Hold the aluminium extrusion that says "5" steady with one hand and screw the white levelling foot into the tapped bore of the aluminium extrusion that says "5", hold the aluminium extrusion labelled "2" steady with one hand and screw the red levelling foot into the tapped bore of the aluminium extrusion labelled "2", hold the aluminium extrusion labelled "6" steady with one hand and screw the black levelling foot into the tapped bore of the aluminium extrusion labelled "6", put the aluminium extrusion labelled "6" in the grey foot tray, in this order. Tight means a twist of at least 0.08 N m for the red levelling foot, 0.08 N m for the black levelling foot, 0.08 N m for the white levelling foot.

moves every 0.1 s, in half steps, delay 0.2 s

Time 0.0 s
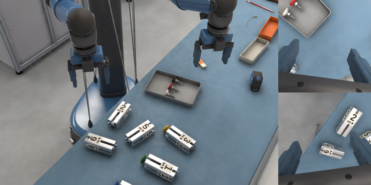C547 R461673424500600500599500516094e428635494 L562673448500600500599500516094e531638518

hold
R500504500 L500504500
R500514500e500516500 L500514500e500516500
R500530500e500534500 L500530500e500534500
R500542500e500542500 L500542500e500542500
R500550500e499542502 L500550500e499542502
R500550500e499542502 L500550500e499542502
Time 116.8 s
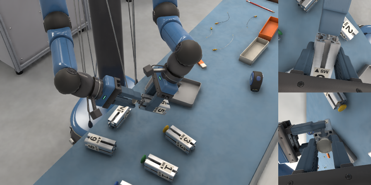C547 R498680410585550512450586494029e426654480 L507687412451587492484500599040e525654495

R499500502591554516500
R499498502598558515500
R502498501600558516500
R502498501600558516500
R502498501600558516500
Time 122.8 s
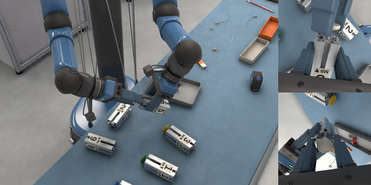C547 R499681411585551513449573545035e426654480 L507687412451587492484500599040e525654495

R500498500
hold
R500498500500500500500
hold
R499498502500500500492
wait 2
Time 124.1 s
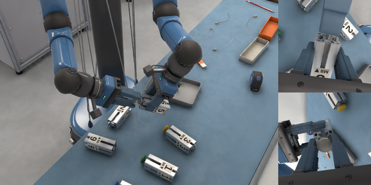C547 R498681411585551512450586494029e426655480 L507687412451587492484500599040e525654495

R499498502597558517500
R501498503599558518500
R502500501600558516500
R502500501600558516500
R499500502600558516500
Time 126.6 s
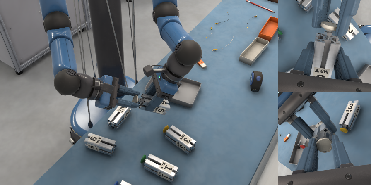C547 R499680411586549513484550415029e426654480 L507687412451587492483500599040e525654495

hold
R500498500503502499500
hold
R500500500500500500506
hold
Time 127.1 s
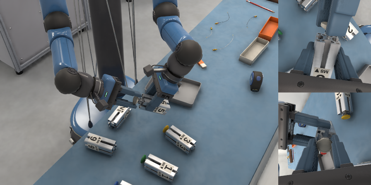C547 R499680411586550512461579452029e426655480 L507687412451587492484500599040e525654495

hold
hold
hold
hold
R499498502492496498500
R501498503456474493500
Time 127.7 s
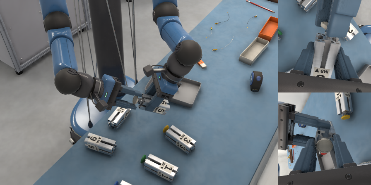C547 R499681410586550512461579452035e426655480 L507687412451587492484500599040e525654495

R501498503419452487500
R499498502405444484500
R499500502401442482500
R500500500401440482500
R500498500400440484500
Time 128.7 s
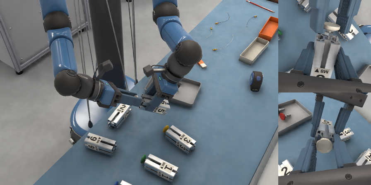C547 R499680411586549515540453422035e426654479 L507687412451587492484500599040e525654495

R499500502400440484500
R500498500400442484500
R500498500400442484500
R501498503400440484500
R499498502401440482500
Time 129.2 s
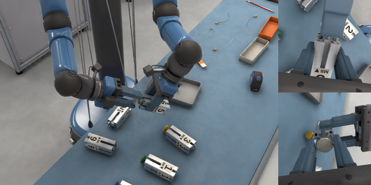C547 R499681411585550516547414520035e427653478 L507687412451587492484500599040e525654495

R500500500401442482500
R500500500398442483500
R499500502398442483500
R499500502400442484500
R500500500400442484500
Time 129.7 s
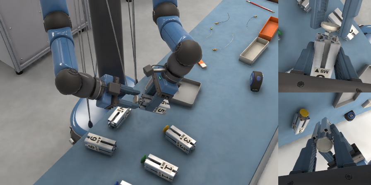C547 R499681411584552515500473596035e427654479 L507687412451587492484500599040e525654495

R500500500401440482500
R500498500401440482500
R500498500400442484500
R499500502400442484500
R499498502407446483500
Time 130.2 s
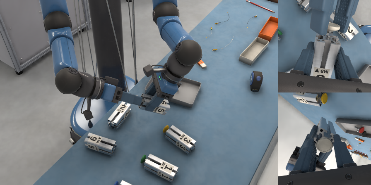C547 R499681411585551513453562563035e426654480 L507687412451587492484500599040e525654495

R500498500442468490500
R500500500480490496500
hold
hold
R500498500502500501491
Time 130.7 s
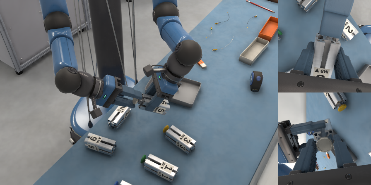C547 R499681411586551512450586494035e426655481 L507687412451587492484500599040e525654495

hold
hold
hold
R501498503506504501500
R501498503542524506500
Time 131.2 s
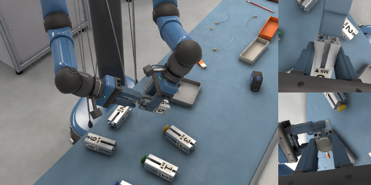C547 R499681411585551512450586494029e426655480 L507687412451587492484500599040e525654495

R501498503579546512500
R499500502597556517500
R499500502600558516500
R501500503600558516500
R501498503600558516500
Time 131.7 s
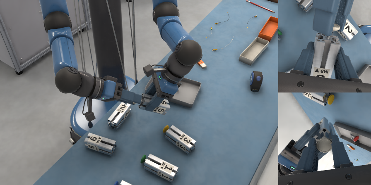C547 R499681411585552513452564560029e426655480 L507687412450586492484500599040e525654495

R501498503602558517500
R501498503602558517500
R501498503600558516500
R501498503600558516500
R501498503600558516500
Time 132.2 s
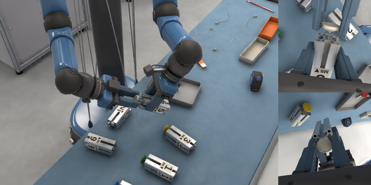C547 R499681411584552515498476597029e427654479 L507687412450586492484500599040e525654495

R501498503600558516500
R501498503602558517500
R502498501602558517500
R502498501600558516500
R502498501600558516500
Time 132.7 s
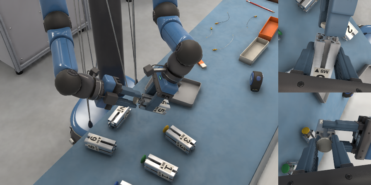C547 R499681411585550516546415524029e427653479 L507687412450586492484500599040e525654495

R501498503600558516500
R499498502600560516500
R500498500600558516500
R502498501600558516500
R502498501600558516500
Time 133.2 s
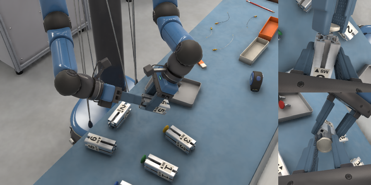C547 R499680411586549514541450424029e426654479 L507687412450586492484500599040e525654495

R502500501600558516500
R499500502600558516500
R499498502600558516500
R501498503600558516500
R502498501594554515500
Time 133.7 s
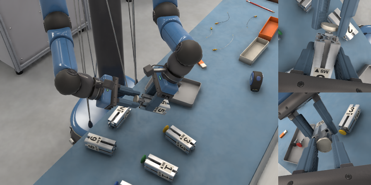C547 R499681411586549513490542410029e426655480 L507687412451587492484500599040e525654495

R502498501558534510500
hold
hold
hold
R499498502500500500506
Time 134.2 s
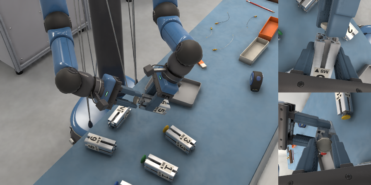C547 R499681411586550512461578452029e426655481 L507687412450586492484500599040e525654495

hold
hold
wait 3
R500500500478486495500
R500500500438462490500
R499498502409446484500
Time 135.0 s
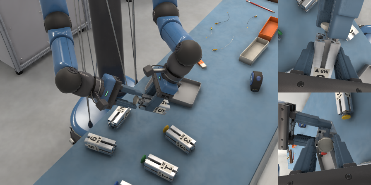C547 R499680411586550512461578452035e426655481 L507687412451587492484500599040e525654495

R499498502400440484500
R499500502400440484500
R502500501400442484500
R499500502400442484500
R499500502400440484500
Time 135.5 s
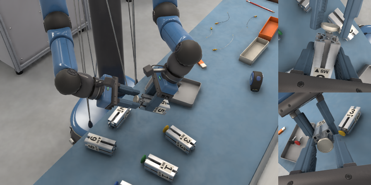C547 R499680411586549514505518402035e426654480 L507687412451587492484500599040e525654495

R499500502400440484500
R499500502401440482500
R499500502401440482500
R500498500400442484500
R500498500400442484500
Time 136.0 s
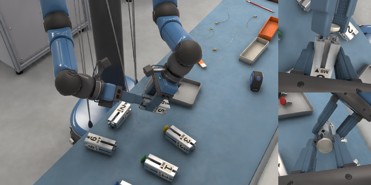C547 R499681411586549515547438437035e427654479 L507687412451587492484500599040e525654495

R499500502400440484500
R499500502400440484500
R500500500400442484500
R500500500400442484500
R500500500400440484500
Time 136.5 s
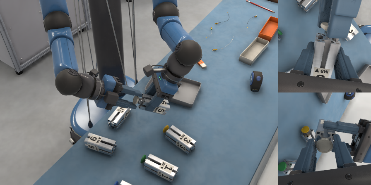C547 R499681411584551516537423551035e427653479 L507687412451587492484500599040e525654495

R500500500400440484500
R500500500400442484500
R499498502400442484500
R499498502400440484500
R500500500400440484500
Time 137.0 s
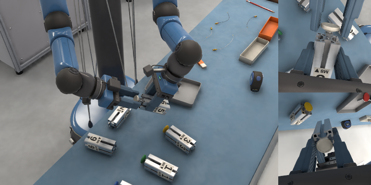C547 R499681411584552514489491599035e427654480 L507687412451587492484500599040e525654495

R500500500401440482500
R500498500401442482500
R500498500400442484500
R500498500423454487500
R502498501463478494500
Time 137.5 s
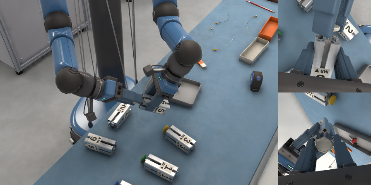C547 R499681411585551512448578534035e426655481 L507687412451587492484500599040e525654495

hold
R499500502
hold
hold
R500498500500500500492
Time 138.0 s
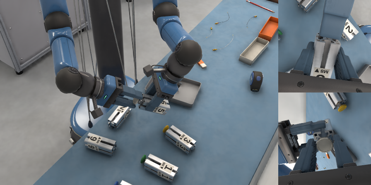C547 R499681411585551512450586494035e426655481 L507687412451587492484500599040e525654495

hold
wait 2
R499500502
hold
R499500502508504502500
R499500502544524507500
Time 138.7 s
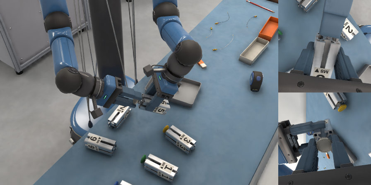C547 R499681411585551512449586494029e426655481 L507687412451587492484500599040e525654495

R502500501579546512500
R502500501595556516500
R499498502600558516500
R499498502600560516500
R501500503600560516500
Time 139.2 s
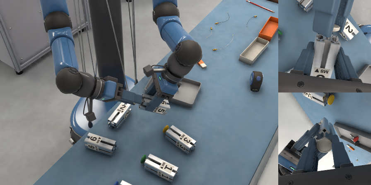C547 R499681411585552513452564559029e427654480 L507687412451587492484500599040e525654495

R501500503600558516500
R501498503600558516500
R499498502600558516500
R501498503600558516500
R501498503602558517500
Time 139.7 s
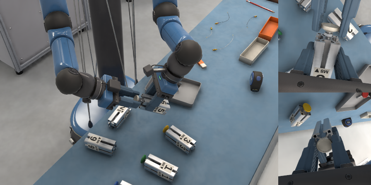C547 R499681411584552514498476597029e427654479 L507687412451587492484500599040e525654495

R501498503602558517500
R501498503600558516500
R501498503600558516500
R502498501600558516500
R502498501600558516500
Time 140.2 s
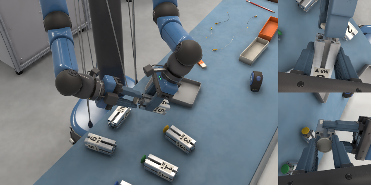C547 R499681411585550516543417535029e427653479 L507687412450586492484500599040e525654495

R502498501600558516500
R501498503600558516500
R499498502600558516500
R500498500600558516500
R502500501602558517500
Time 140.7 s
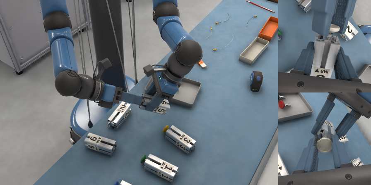C547 R499681411586548515544442432029e426654479 L507687412450586492484500599040e525654495

R502500501600558516500
R501500503600558516500
R499498502602558517500
R500498500600558516500
R502498501593554517500
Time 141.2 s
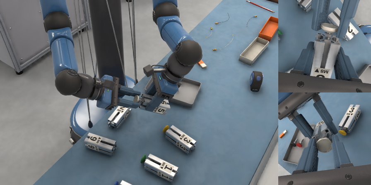C547 R499681411587549513490542410029e426655480 L507687412451587492484500599040e525654495

R502498501558534510500
hold
R499498502503502499500
R499498502
hold
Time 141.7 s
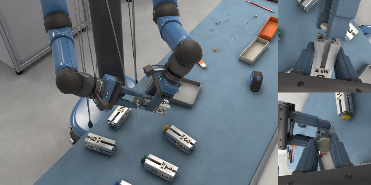C547 R499681411586550512461578451029e426655481 L507687412451587492484500599040e525654495

R502498501500500500506
hold
hold
hold
R497500501492496498500
R497500501456474493500
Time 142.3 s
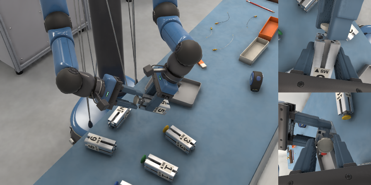C547 R500681411586550512461578452035e426655481 L507687412451587492484500599040e525654495

R499500502421452488500
R500498500405444484500
R500498500401442482500
R499498502400440484500
R499498502400440484500
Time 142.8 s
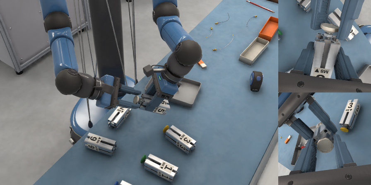C547 R499681411586549513493536407035e426655480 L507687412451587492484500599040e525654495

R499500502400442484500
R499500502398442483500
R499500502398440483500
R499500502400440484500
R499500502400442484500
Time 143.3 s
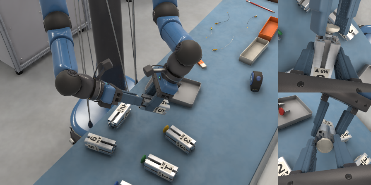C547 R499681411586549515540452422035e426654479 L507687412451587492484500599040e525654495

R500500500400442484500
R500500500400442484500
R499498502400440484500
R499498502400440484500
R500498500400442484500
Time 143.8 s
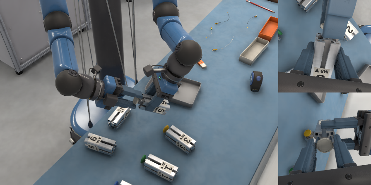C547 R499681411585550516544416532035e427653479 L507687412451587492484500599040e525654495

R500500500400442484500
R499500502400440484500
R499500502400440484500
R500500500400442484500
R500500500401442482500
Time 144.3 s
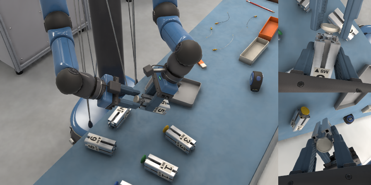C547 R499681411584552515500473596035e427654479 L507687412451587492484500599040e525654495

R500498500400442484500
R498498499400442484500
R500498500400442484500
R500498500400442484500
R500498500406444485500
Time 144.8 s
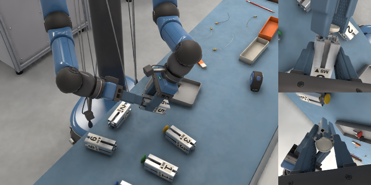C547 R499681411585552512450568554035e427655480 L507687412451587492484500599040e525654495

R500500500442466490500
hold
R499500502498498499500
R499498502
hold
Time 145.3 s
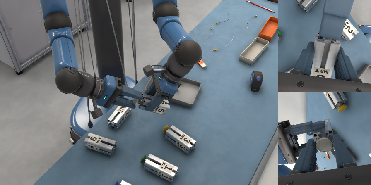C547 R499681411585551512450586494035e426655481 L507687412451587492484500599040e525654495

R500498500500500500491
hold
hold
hold
R501500503506504501500
R499500502544526507500
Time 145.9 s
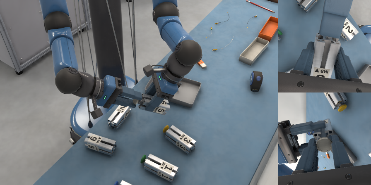C547 R499681411585551512450586494029e426655480 L507687412451587492484500599040e525654495

R499500502581548513500
R499500502595556516500
R501498503599558518500
R501498503602558517500
R501500503600558516500
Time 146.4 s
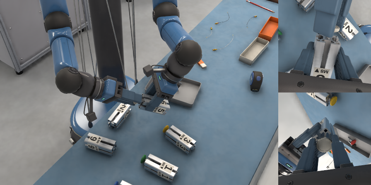C547 R499681411585551512449576541029e426655480 L507687412451587492484500599040e525654495

R499500502600558516500
R499498502600558516500
R501498503600558516500
R501498503602558517500
R501498503602558517500
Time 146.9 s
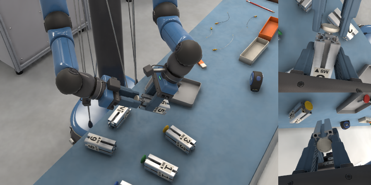C547 R499681411584552514492486599029e427654479 L507687412451587492484500599040e525654495

R501498503600558516500
R501498503600558516500
R501498503600558516500
R502498501600558516500
R502498501600558516500
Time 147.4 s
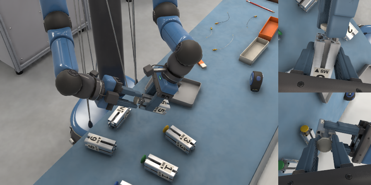C547 R499681411585550516539420545029e427653479 L507687412451587492484500599040e525654495

R502498501600558516500
R502498501600558516500
R500498500600558516500
R499498502600560516500
R499500502600560516500
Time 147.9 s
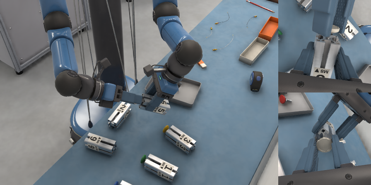C547 R499681411586549515545442432029e426654479 L507687412450587492484500599040e525654495

R502500501600558516500
R502498501602558517500
R502498501600558516500
R500500500600558516500
R499500502594554515500
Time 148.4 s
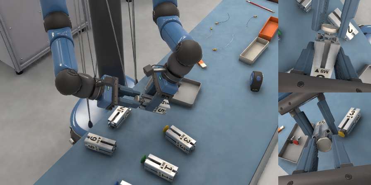C547 R499681411586549513495533406029e426655480 L507687412451587492484500599040e525654495

R499498502558534510500
hold
hold
R502500501500500500500
hold
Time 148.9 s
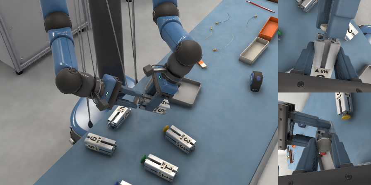C547 R499681411586550512461578452029e426655481 L507687412450586492484500599040e525654495

R499498502500500500506
R499498502
hold
hold
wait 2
R500500500492496498500
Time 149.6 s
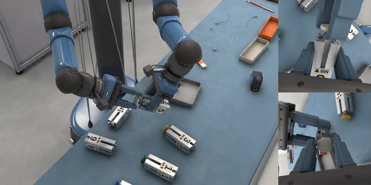C547 R499681411586550512461578452035e426655481 L507687412451587492484500599040e525654495

R500498500456474493500
R499498502421452488500
R499498502405444484500
R500500500401442482500
R500500500400440484500
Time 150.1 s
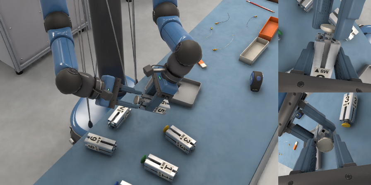C547 R499681411586549512482553417035e426655481 L507687412451587492484500599040e525654495

R499498502400440484500
R501498503400440484500
R501500503400442484500
R499500502401442482500
R499500502401440482500
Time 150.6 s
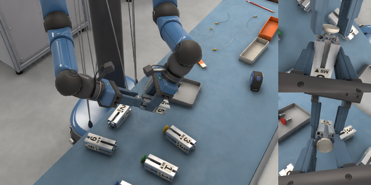C547 R499681411586549515532470410035e426654479 L507687412451587492484500599040e525654495

R500498500398440483500
R500500500400442484500
R499500502400442484500
R499498502400440484500
R499498502400440484500
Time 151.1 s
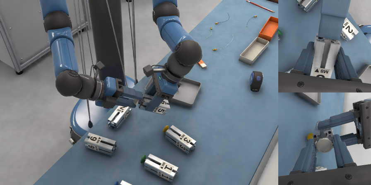C547 R499681411585550516549413509035e427653479 L507687412451587492484500599040e525654495

R500500500400442484500
R500500500400442484500
R500500500400440484500
R500500500400440484500
R500498500401442482500
